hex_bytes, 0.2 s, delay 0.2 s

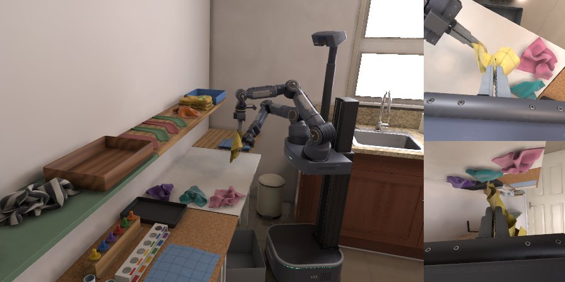R 192 731 1934, -54 40 -74, 81 0 -59, 3. L 185 578 1871, 0 100 0, 7 0 -100, 3. Base. Camera 1670, 0 33 94, 100 -1 0

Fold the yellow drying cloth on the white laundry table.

8137947C978294C746F487DB80E89C7FD8029C7F34800800800
